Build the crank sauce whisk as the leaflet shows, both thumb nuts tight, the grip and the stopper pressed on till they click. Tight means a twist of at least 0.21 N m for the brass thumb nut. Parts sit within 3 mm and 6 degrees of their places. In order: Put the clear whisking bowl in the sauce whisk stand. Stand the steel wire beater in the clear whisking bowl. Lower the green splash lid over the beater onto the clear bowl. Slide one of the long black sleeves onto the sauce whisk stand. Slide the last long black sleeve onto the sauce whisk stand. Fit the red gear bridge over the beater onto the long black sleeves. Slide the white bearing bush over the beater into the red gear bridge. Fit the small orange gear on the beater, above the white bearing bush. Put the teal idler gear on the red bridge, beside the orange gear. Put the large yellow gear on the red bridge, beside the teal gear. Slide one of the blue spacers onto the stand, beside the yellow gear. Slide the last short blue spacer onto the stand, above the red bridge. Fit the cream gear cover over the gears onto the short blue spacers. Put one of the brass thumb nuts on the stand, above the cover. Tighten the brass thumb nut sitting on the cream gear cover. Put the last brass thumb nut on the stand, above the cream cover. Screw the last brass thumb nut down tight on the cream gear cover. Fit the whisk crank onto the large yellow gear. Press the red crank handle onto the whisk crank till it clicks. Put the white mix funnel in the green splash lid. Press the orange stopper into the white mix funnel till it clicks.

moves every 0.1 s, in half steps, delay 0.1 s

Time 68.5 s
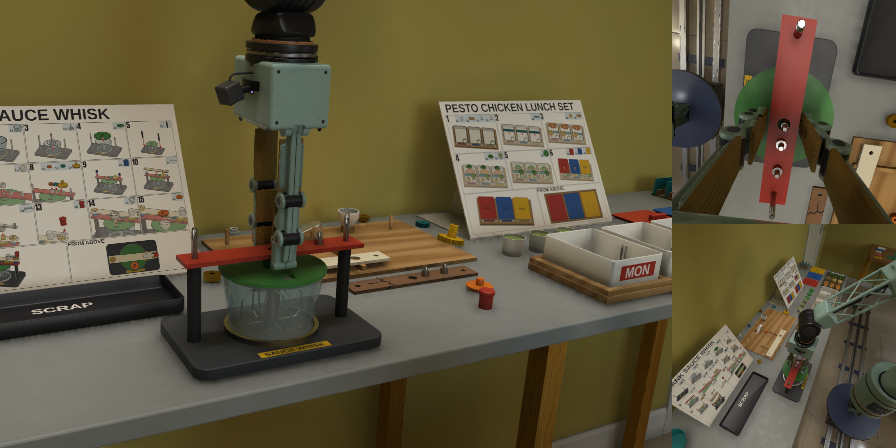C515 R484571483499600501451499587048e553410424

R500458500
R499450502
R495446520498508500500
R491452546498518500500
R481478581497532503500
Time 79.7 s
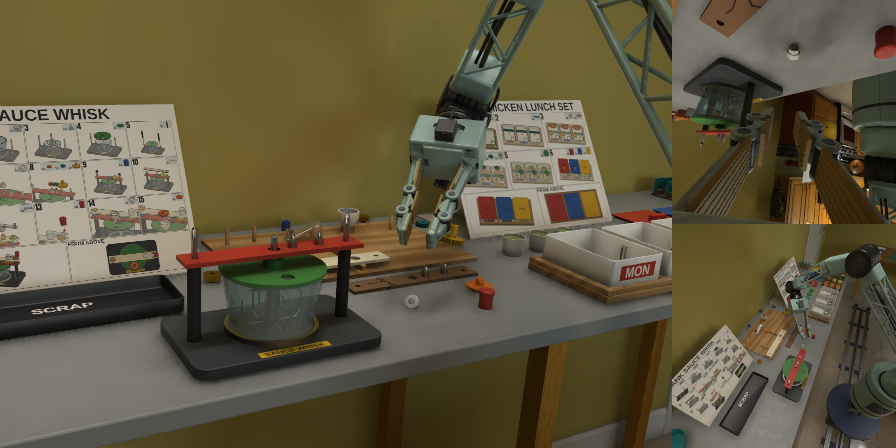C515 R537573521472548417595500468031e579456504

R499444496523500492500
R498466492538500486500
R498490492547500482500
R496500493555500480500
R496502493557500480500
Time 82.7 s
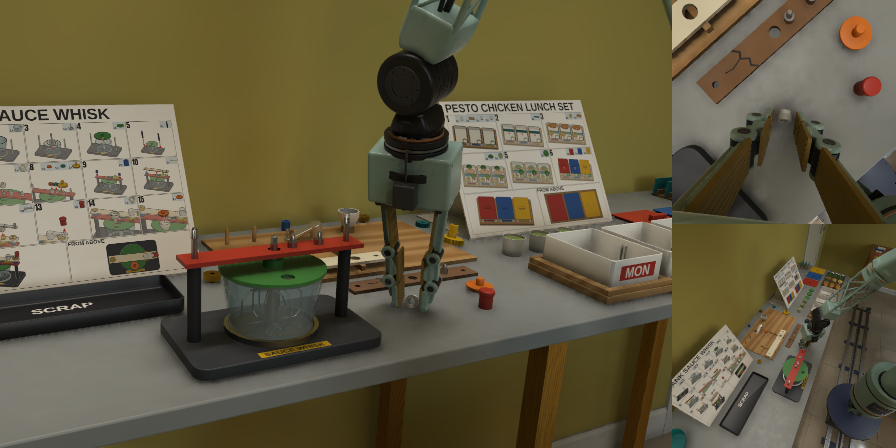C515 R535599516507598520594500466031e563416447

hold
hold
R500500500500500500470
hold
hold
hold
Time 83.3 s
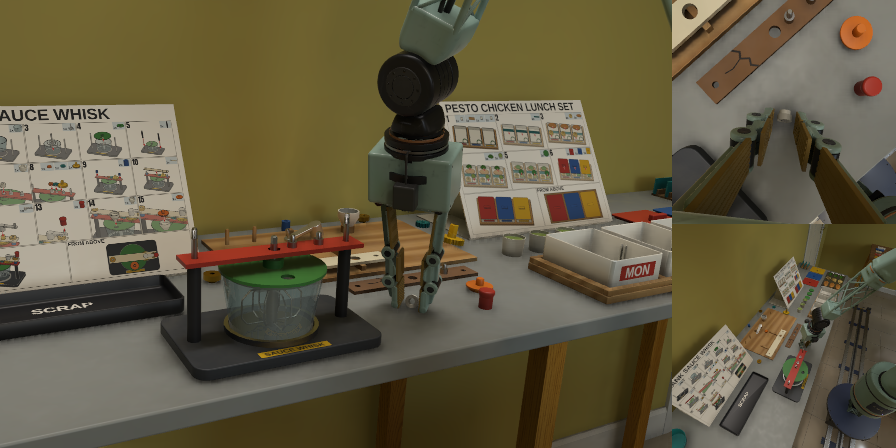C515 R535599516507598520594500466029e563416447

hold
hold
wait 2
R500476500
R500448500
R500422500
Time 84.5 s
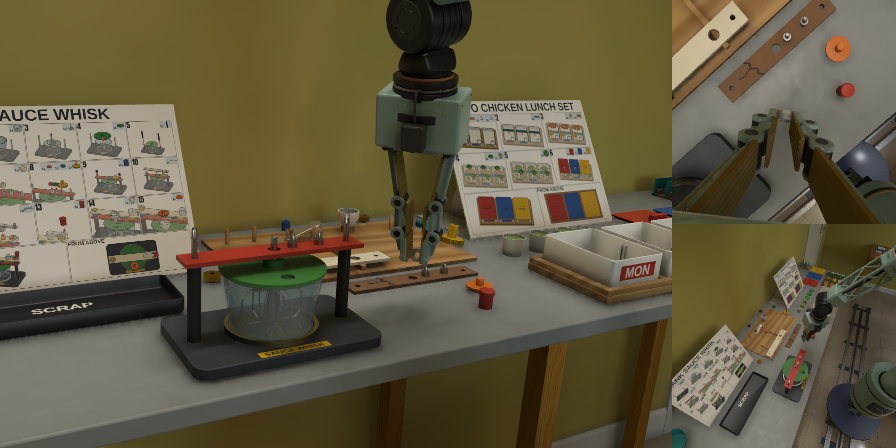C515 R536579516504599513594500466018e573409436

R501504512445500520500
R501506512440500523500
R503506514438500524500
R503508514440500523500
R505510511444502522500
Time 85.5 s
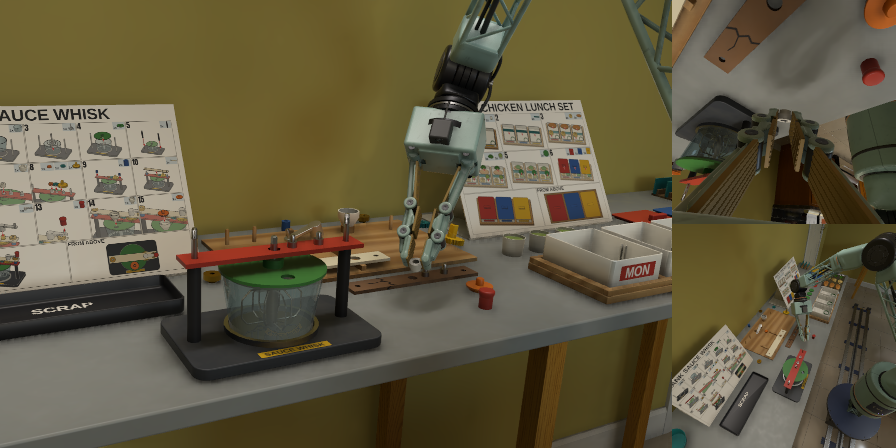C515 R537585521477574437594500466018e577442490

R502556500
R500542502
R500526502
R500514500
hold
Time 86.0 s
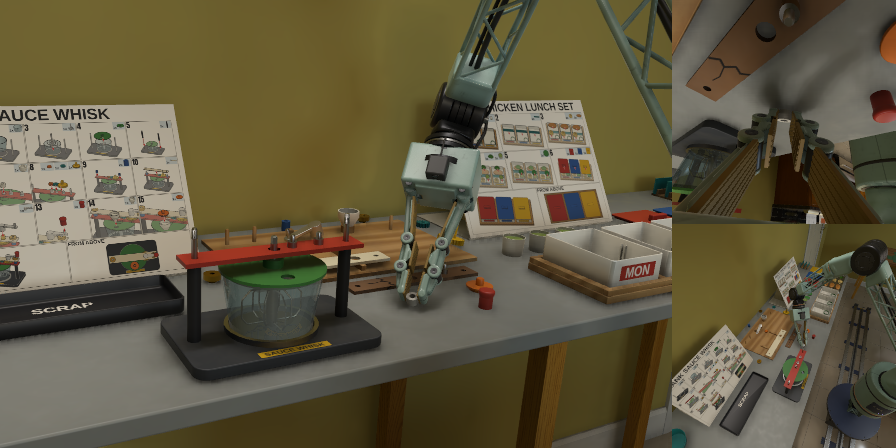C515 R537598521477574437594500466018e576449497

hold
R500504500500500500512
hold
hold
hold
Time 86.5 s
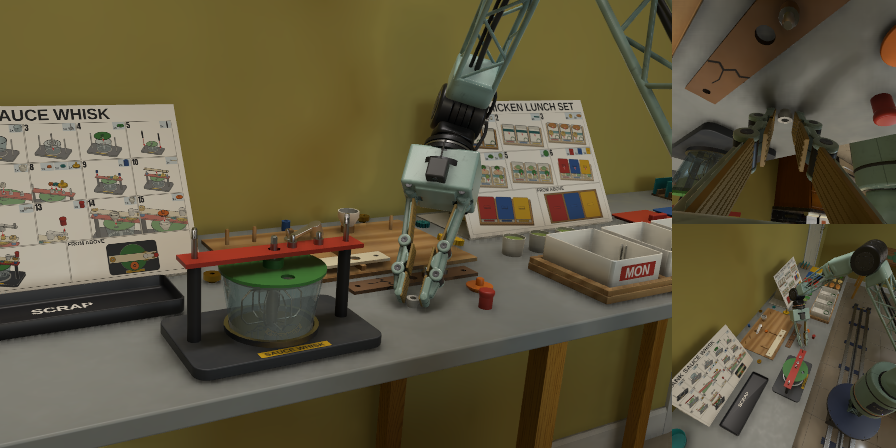C515 R537599521477574437594500466030e576449497

hold
hold
R500488498508502498506
R499478496519506493500
R500474494532510488500
R499482496543512481500
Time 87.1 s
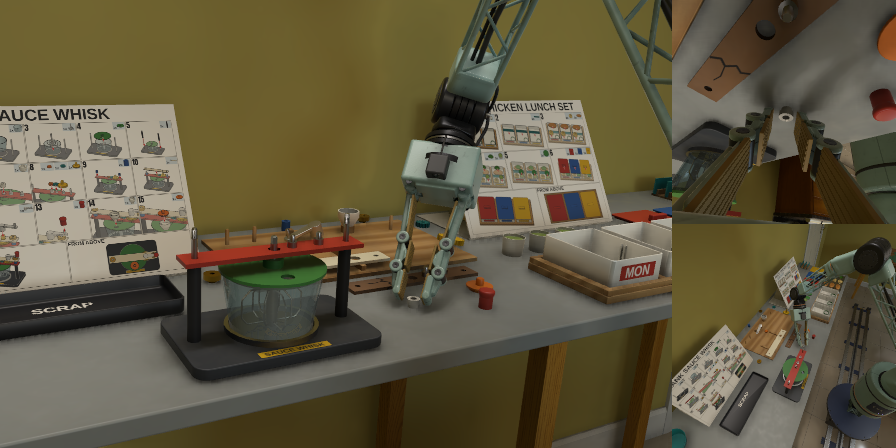C515 R537597521477578442593500464036e576444493

R499484496546512478500
R499484496548512478500
R500486498548512476500
R499484496547512474500
R497486497542510477500
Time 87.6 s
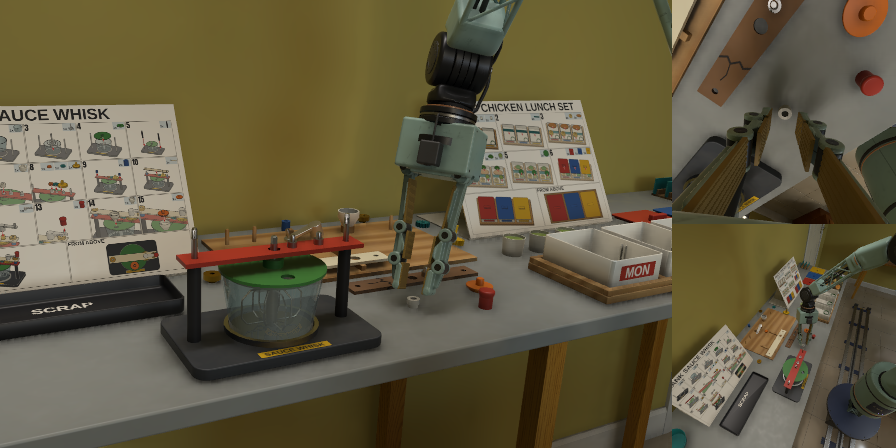C515 R537593520488597477589500454036e574423466

R497488497532506482500
R498494500518504489500
R500498500507502494500
hold
hold
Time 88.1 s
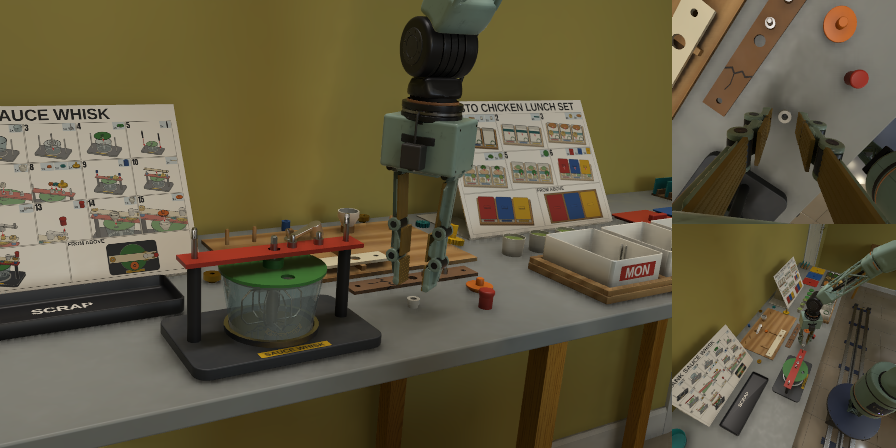C515 R537591519499600500586501449036e571416451

R500522500
R500540498
R500542498
R500524498
R500510500
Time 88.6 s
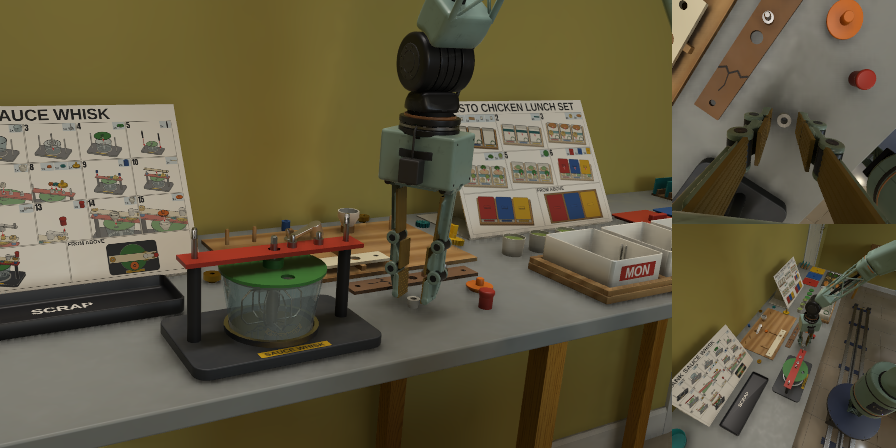C515 R537597519500600500586500449036e569419455

hold
hold
hold
R500500500500500500464
hold
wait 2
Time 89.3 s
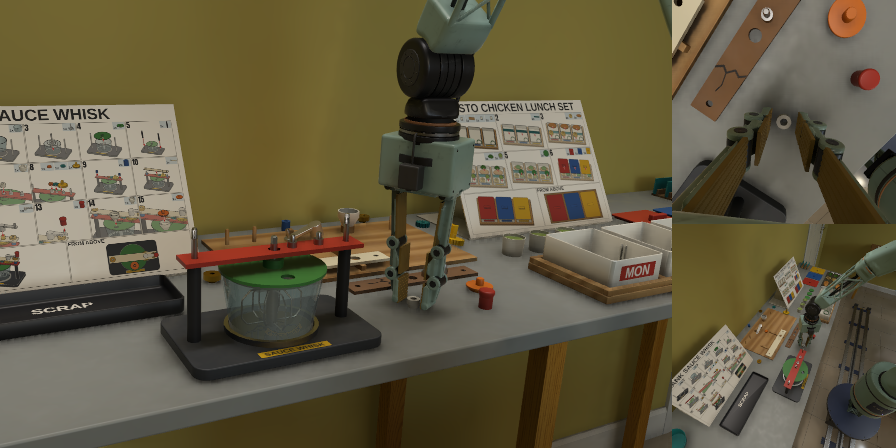C515 R537598519500600500586500449036e568419456

hold
hold
hold
hold
R500472500
R498440499
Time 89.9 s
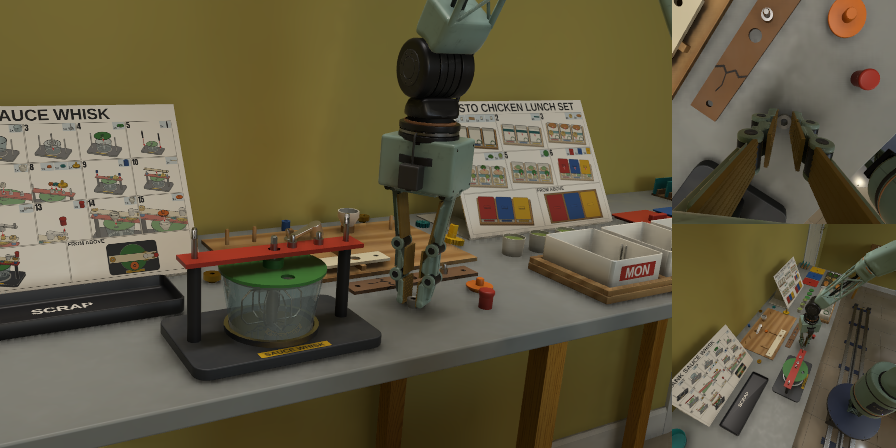C515 R537598519500600500586500449019e568419456

R487408491
R473400482500504498500
R457392469498506499500
R443390463498508499500
R436392458496508501500
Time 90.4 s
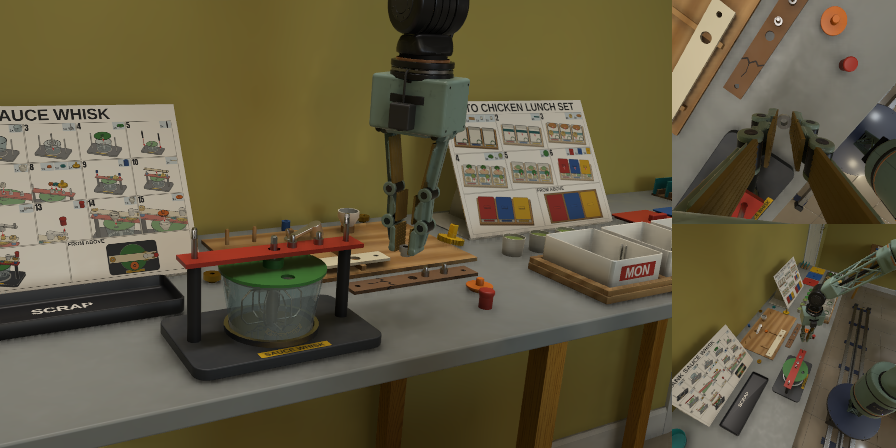C515 R530573515500600502584501446019e573410439

R433396455496508501500
R423414447496510501500
R408436439496514501500
R396464431496514501500
R391488428496514501500
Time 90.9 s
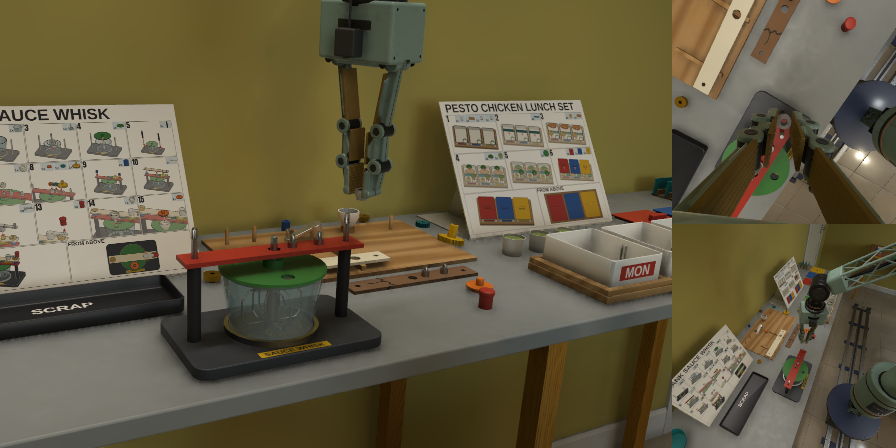C515 R510551501501600502578500438019e573404422

R391506428497514503500
R398516431495514505500
R423524447495512505500
R452530467
R480524485497502505500
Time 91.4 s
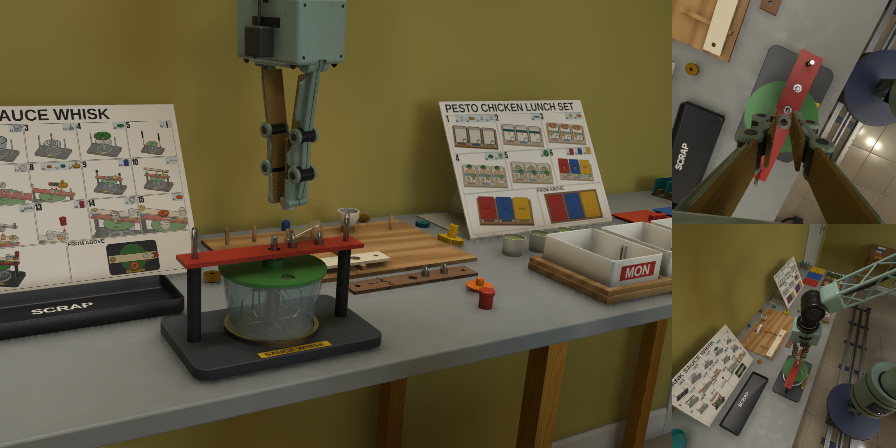C515 R487553485502600501571499429019e562406418

hold
hold
R500500500
R498504499
R495520495498500500500
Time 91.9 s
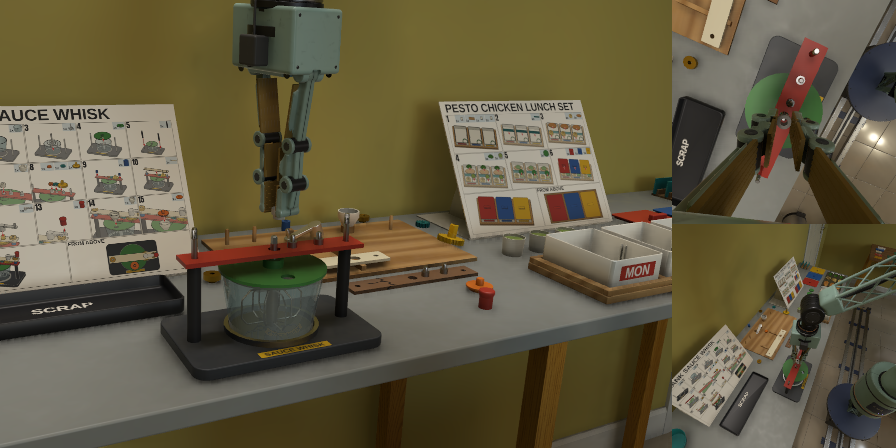C515 R485555484500600500570500429019e561407419

R492534494497502503500
R495536495
R499528496500500500500
R500524498
R498522500
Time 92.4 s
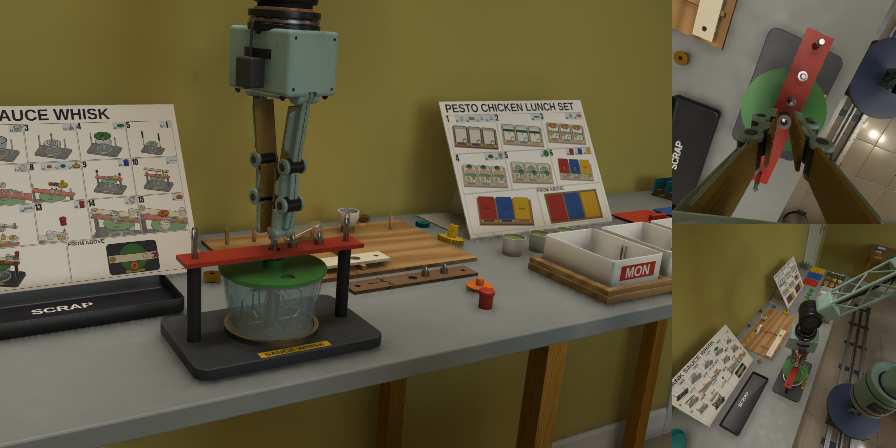C515 R484563483499600499570500428019e557408422

R500512500502500500500
hold
hold
hold
R500510500
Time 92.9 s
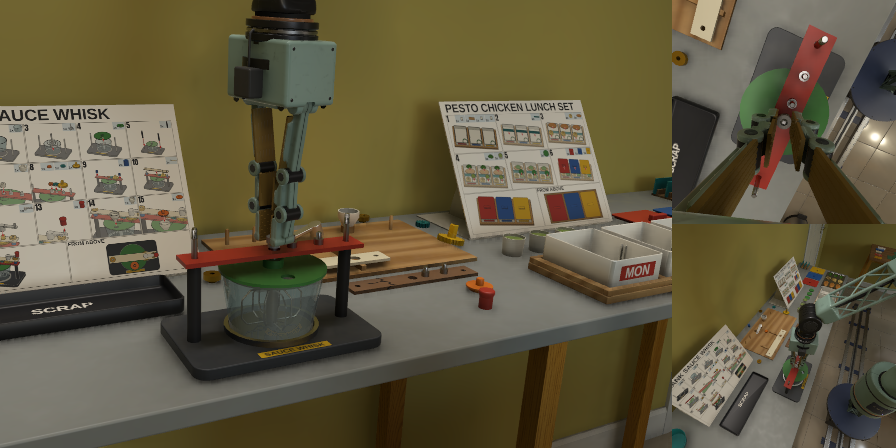C515 R484565483499600500570500429019e556409422

R501518498501500498500
R500516498
hold
R502512500
hold
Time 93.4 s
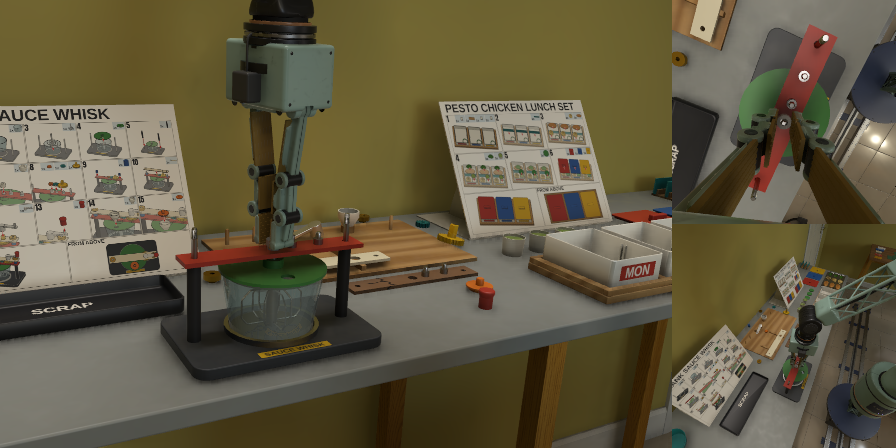C515 R484566483500600501570501429019e555409422

R502510500
R502504500498500500500
R502498500
hold
hold
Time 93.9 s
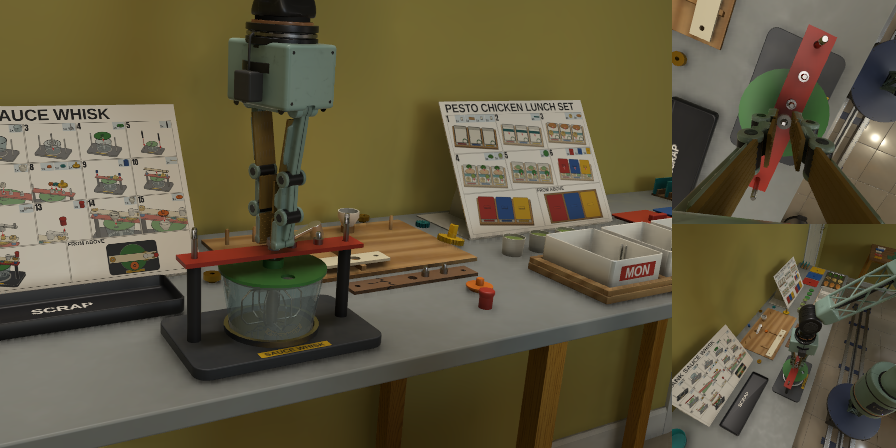C515 R484566483500600500570500429019e556409422

R500504500
R500508498501500498500
hold
hold
hold
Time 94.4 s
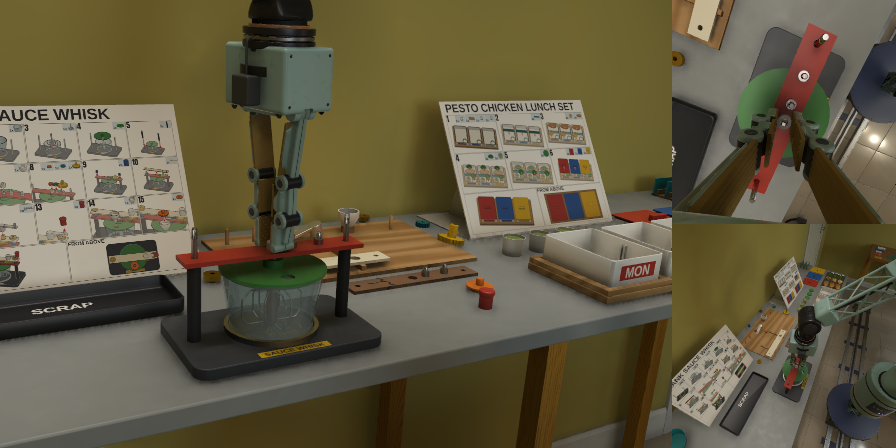C515 R484567483501600501570500429019e555409422

hold
R500502502
R500504502
R500504500
hold
hold
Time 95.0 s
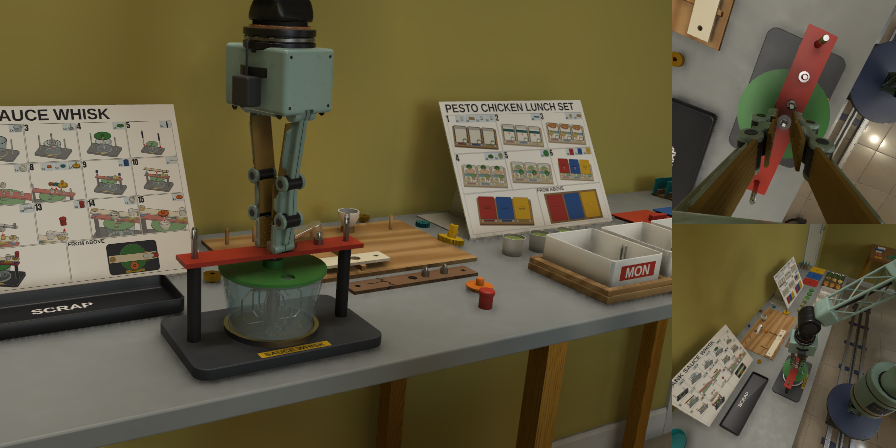C515 R484567483501600501570500429019e555410423

hold
R500502500500500500510
R500502500500500500508
hold
hold
hold
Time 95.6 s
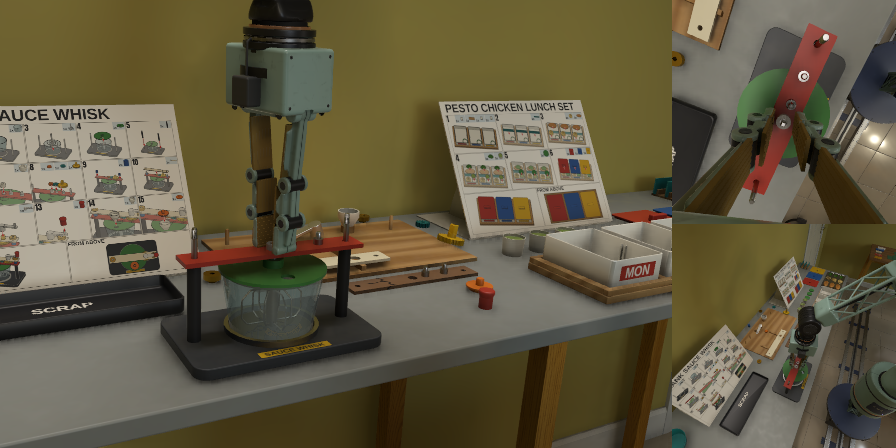C515 R484567483501600501570500429028e555410423

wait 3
R500490500
R500476500
R500468500
R500472500
R498484500
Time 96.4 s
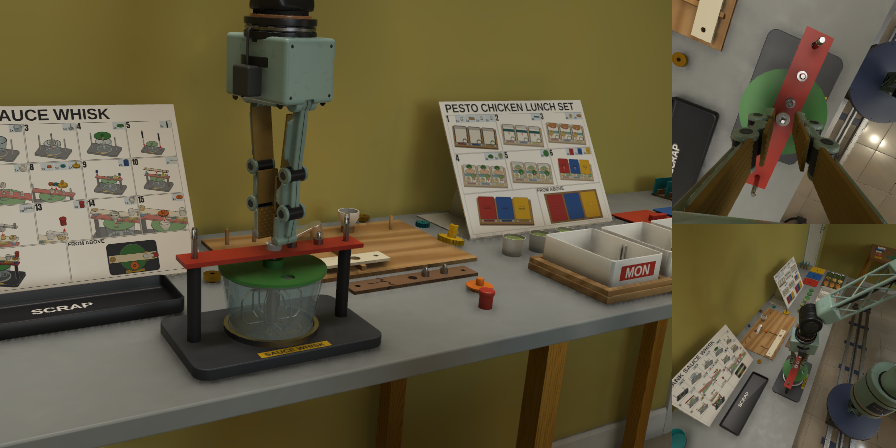C515 R484563483501600501570500429027e557408421

hold
hold
hold
R503484514500494500515
R506472533500486500500
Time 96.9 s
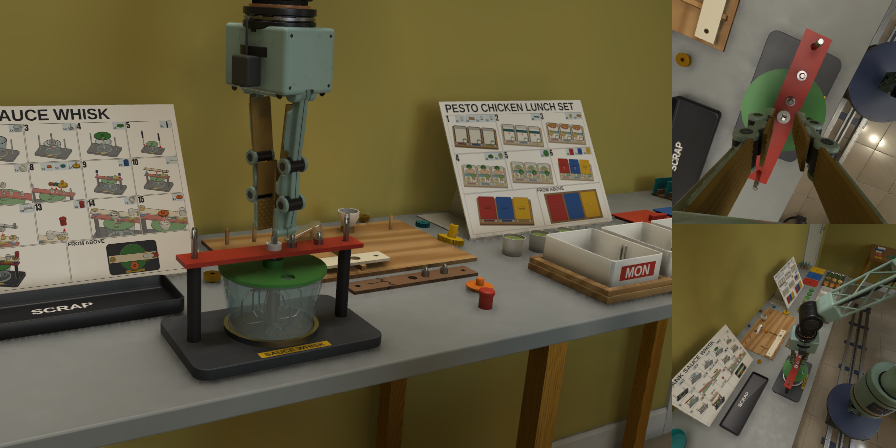C515 R484561483501600501570500429027e557408420

R512476565498470500500
R513492594498458500500
R515506601500456500500
R515514593500458500500
R516526597502454500500
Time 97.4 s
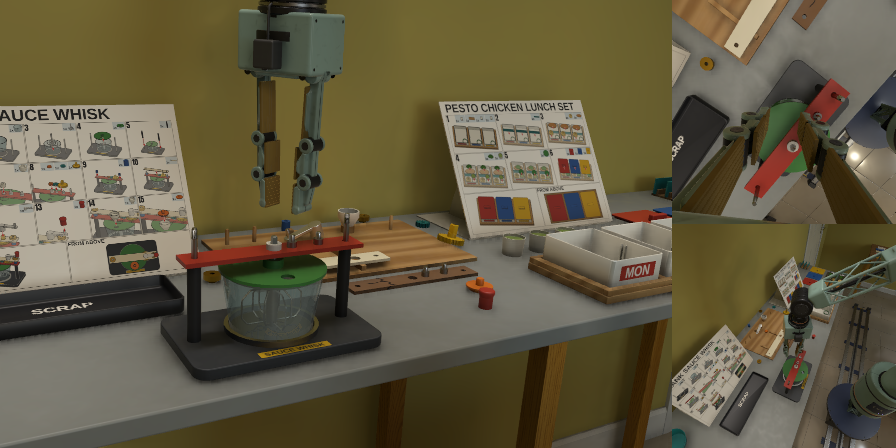C515 R487557500500600499587500450042e557411429

R516536613502450501500
R518540619504446501500
R521542623504446501500
R518544621504444501500
R519544623504444501500
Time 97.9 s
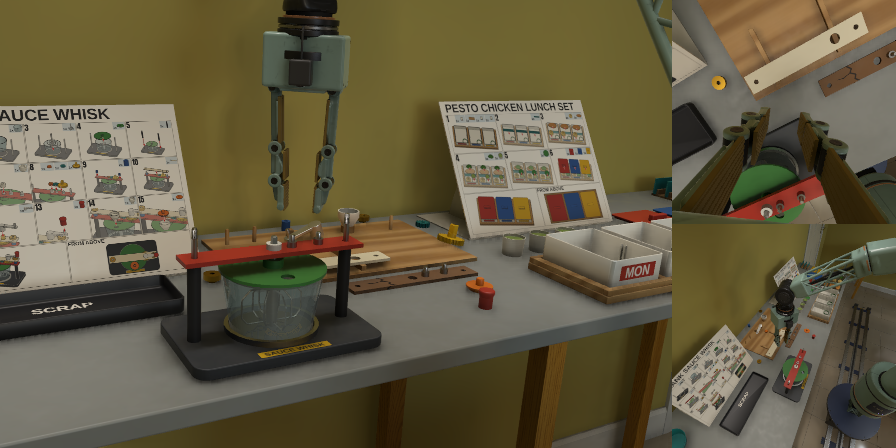C515 R491566528500600498600500494042e553421449

R518542621504446501500
R521542623506446500500
R519542623506446500500
R518544621504446501500
R517548617504448501500
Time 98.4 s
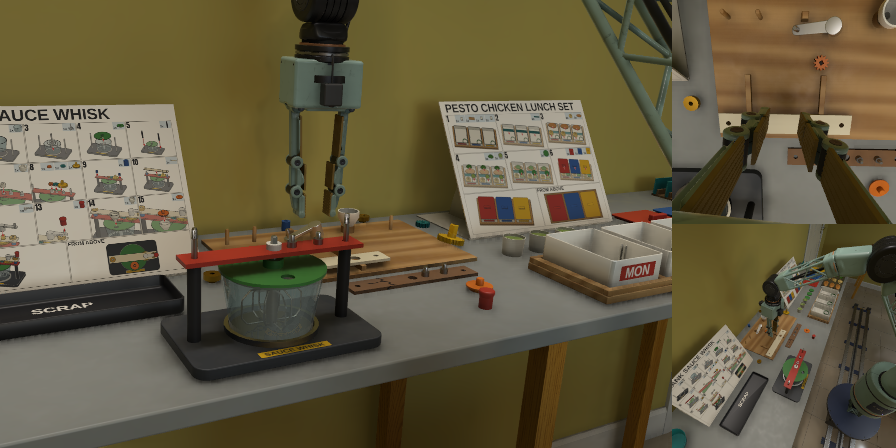C515 R496576560500600498591501542042e550436472

R516552605506452500500
R510552572507468502500
R505548538507484502500
R503528514506494500500
hold
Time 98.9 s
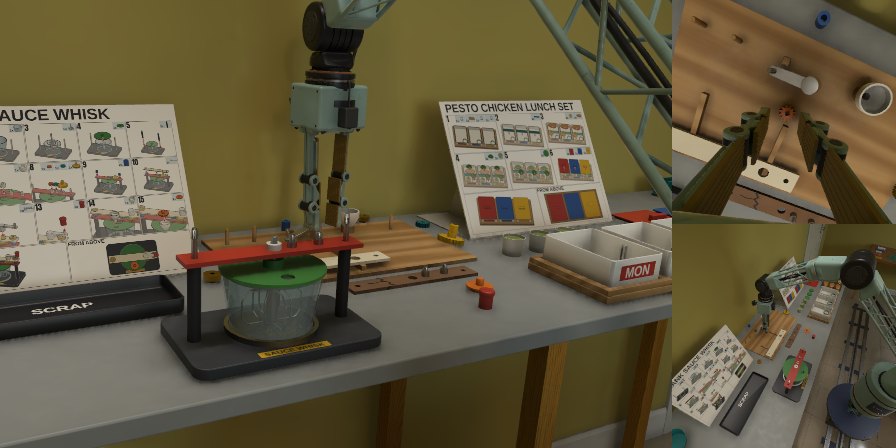C515 R499589582500600497571502570042e548452490

hold
hold
R498524500
R500542500
R500546500
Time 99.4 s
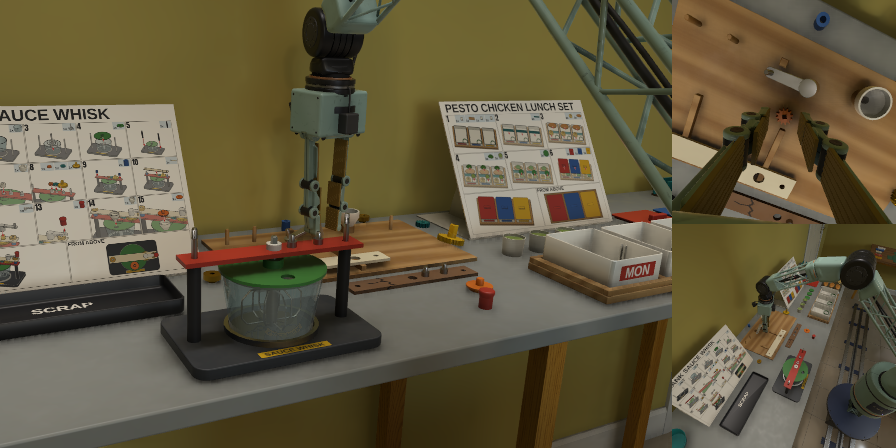C515 R499591582500600500570500571042e548452490

R500526500
R500510500
hold
hold
hold
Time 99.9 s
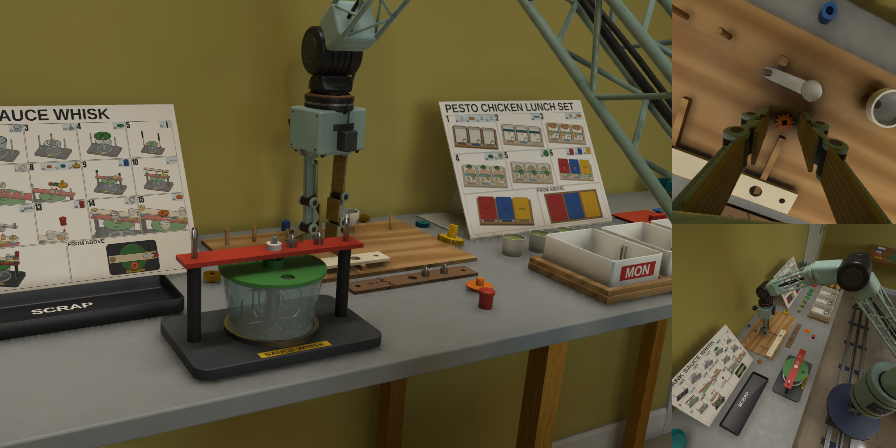C515 R499598582500600500570500571042e547455491

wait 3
R500500500500500500460
R500500500500500500460
R500500500500500500460
R500500500500500500467
hold
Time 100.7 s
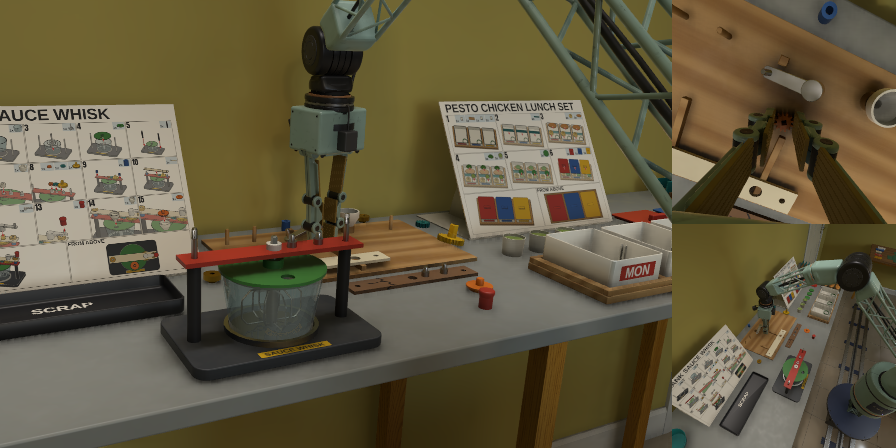C515 R499598582500600500570500571026e547455491

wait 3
R500486500
R500472500
R500454500
R499446496
R496434474500494500500
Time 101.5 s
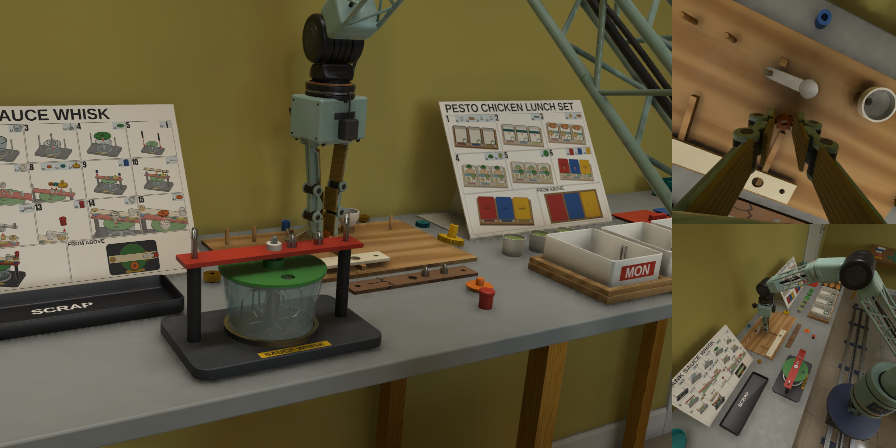C515 R499591582500600500570500571026e548452490

R490430445500484500500
R484440411500474500500
R480452389498468499500
R478460378497464497500
R479462375495464497500
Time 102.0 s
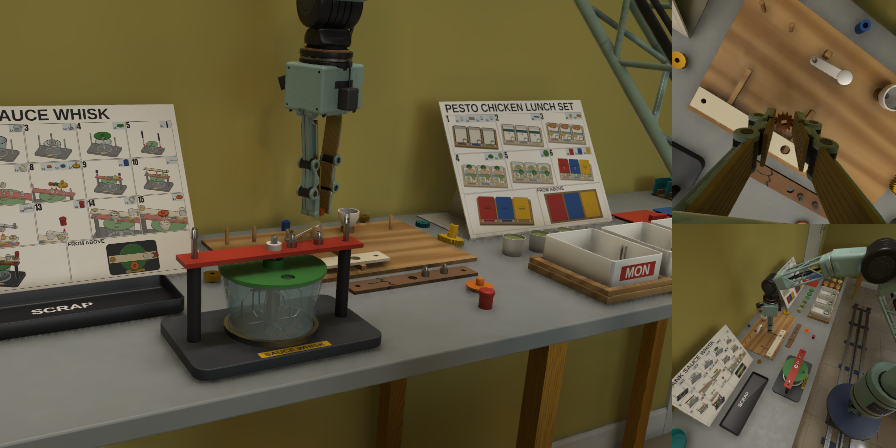C515 R496576563499600502555499583026e550437474

R478464378495464497500
R478464378494464500500
R477462376494464500500
R479462377496464499500
R479464375495464497500
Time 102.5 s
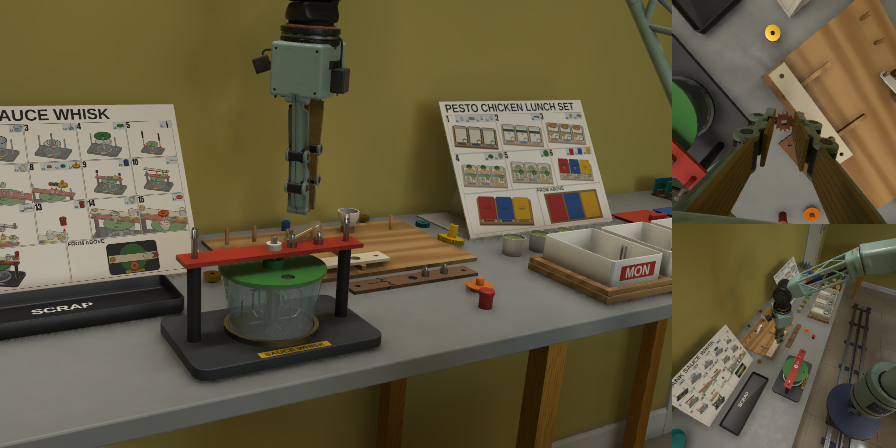C515 R490566531499600502525498597026e552422451

R479464375495464497500
R477464376493464498500
R477466376494464500500
R478472380494464500500
R479480386496466499500
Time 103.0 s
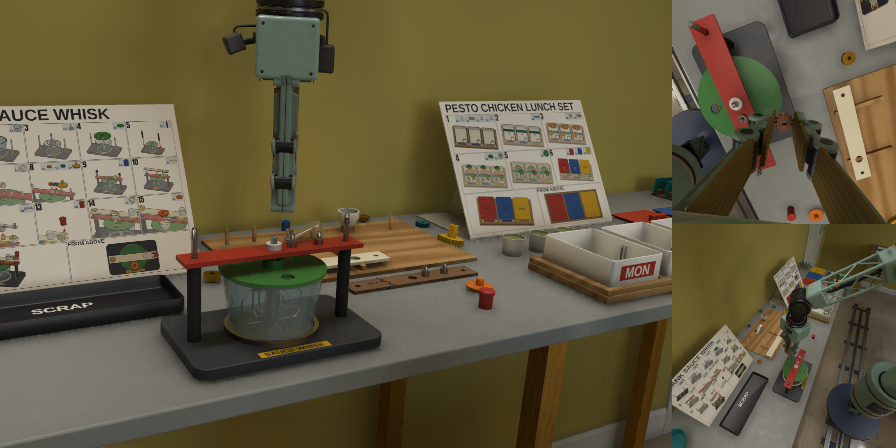C515 R485557499500600503493497600026e556411429

R484496413494474500500
R490510443494484500500
R494512475494492500500
hold
R498500500
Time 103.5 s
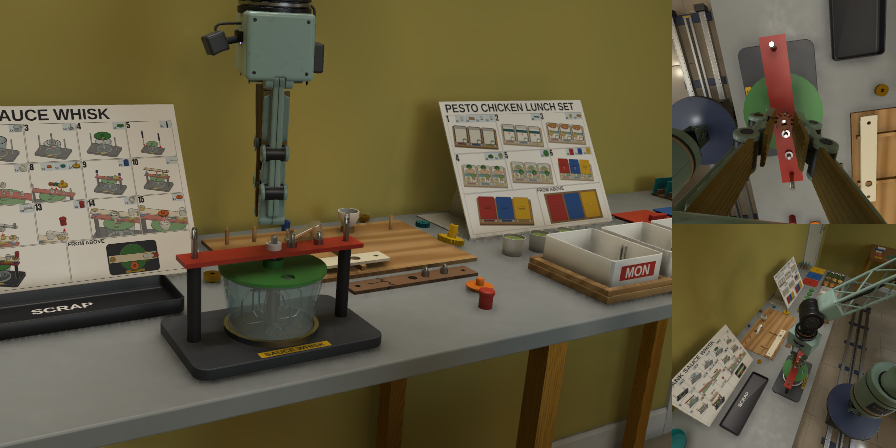C515 R482557482500600501476499597026e558407419

hold
R500504500
R507518502
R512534505
R509534504
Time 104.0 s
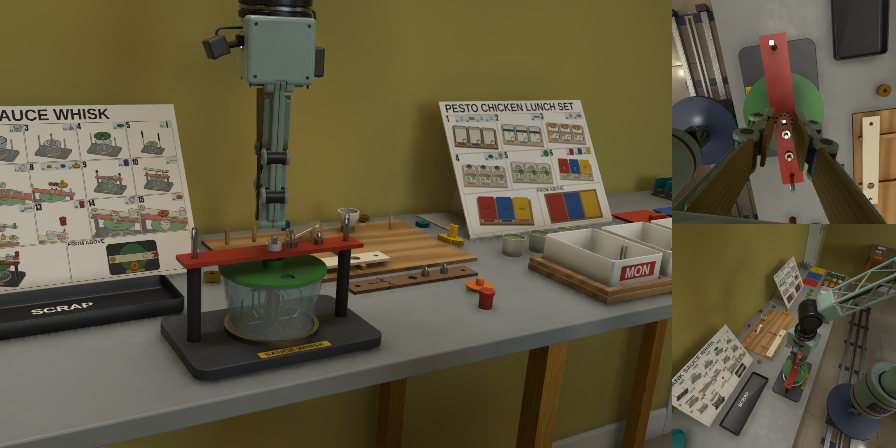C515 R483560483500600500476500597026e557408421

R504524501
R502516500
R502522500
R502522500
hold
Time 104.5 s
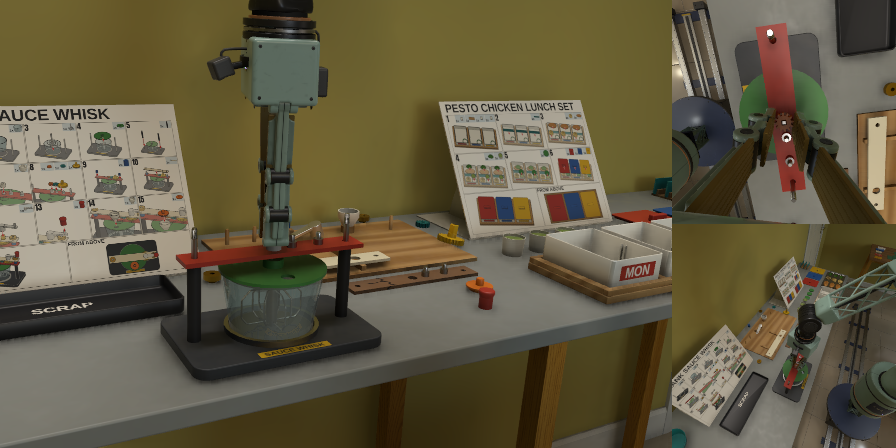C515 R484565483501600500476500597026e556409422

hold
hold
R498500500500500500510
R498500500500500500508
hold
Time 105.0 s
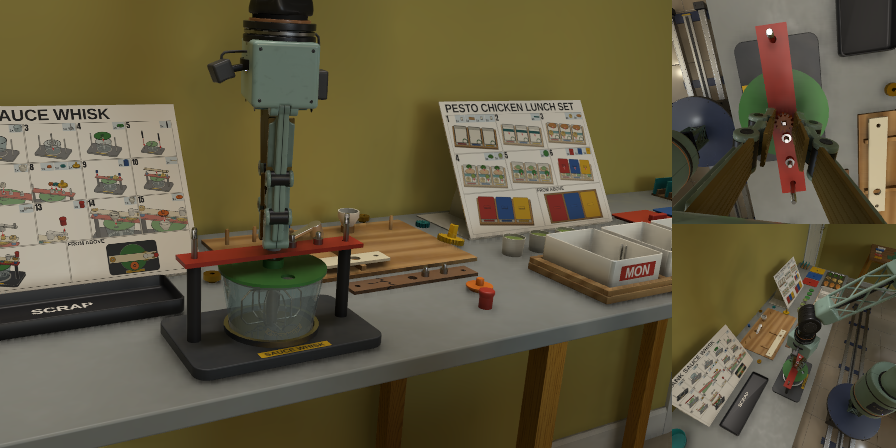C515 R484565483500600500476500597029e555409422

hold
hold
hold
hold
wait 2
R500482500500500500513
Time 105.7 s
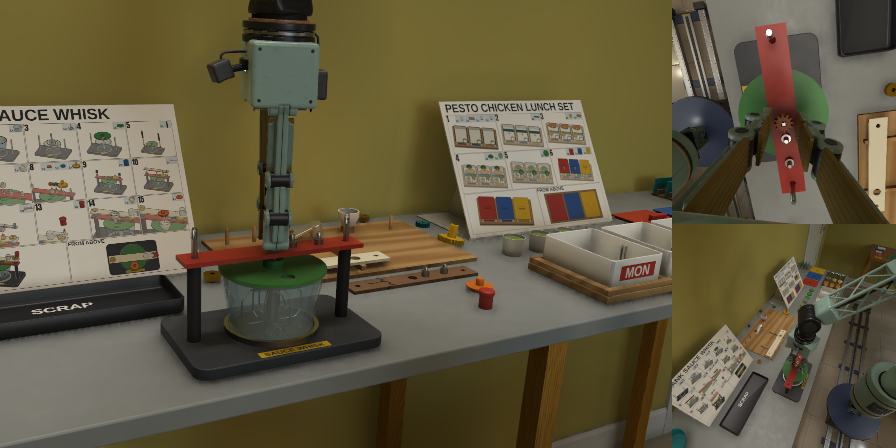C515 R484565483500600500476500597034e555409422

R503462503500502500500
R512442522500512502500
R522438546500524502500
R536450578499540502500
R546464600499552504500
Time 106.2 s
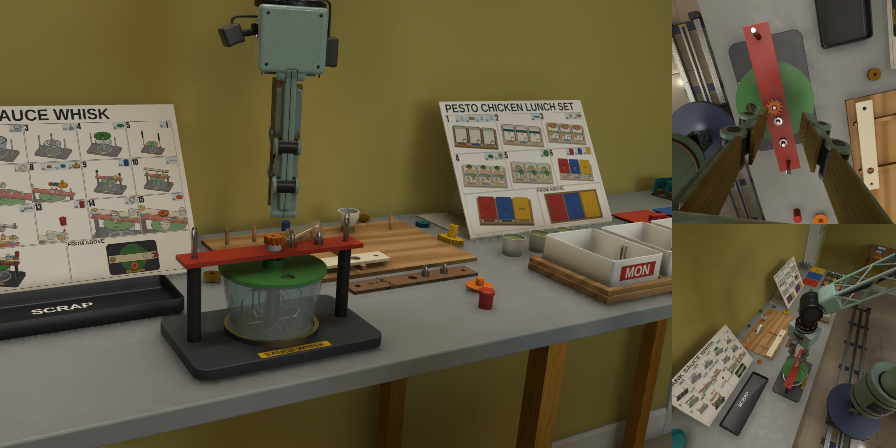C515 R487553489499600501488499599047e561407420

R552478617499560504500
R554478616501562504500
R552480617503562503500
R554480616505560503500
R554480616505560503500
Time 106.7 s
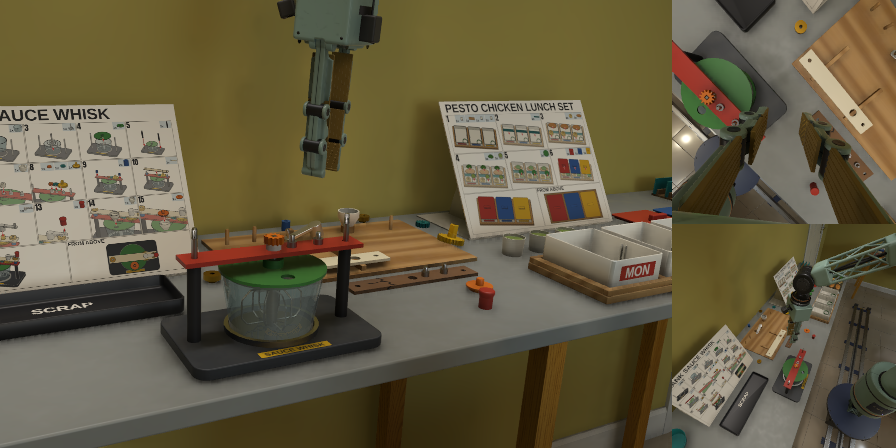C515 R500547518494600501540502592047e566409431

R554480616507560502500
R554480616509562502500
R554482616508562500500
R554480616508562500500
R553482619508560500500
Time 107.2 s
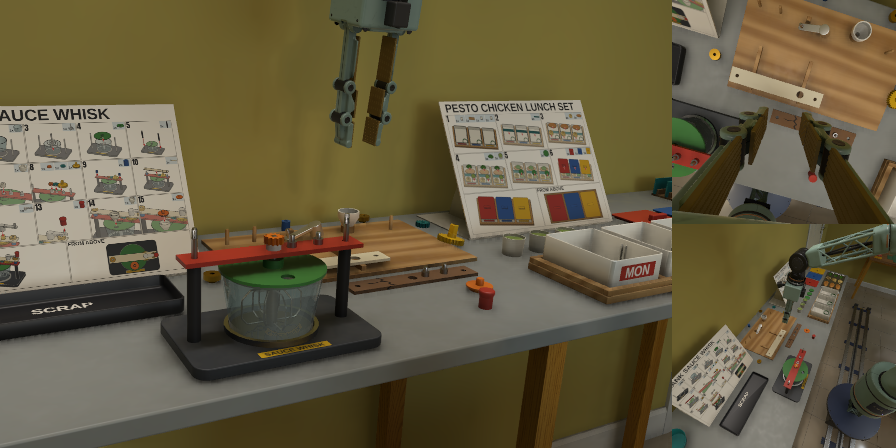C515 R513541548493600507582502558047e570413444

R552480617508560500500
R554480616510562500500
R554480618510562500500
R554480616510560498500
R553482619510560498500
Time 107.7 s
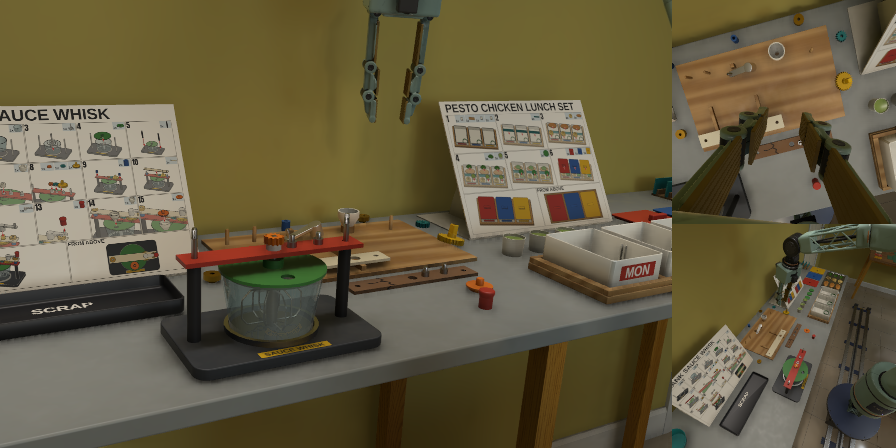C515 R527535578498599513600501507047e572420460

R552482617510562498500
R554480618511562495500
R554484618509560496500
R551484613509558496500
R550484609509556494500
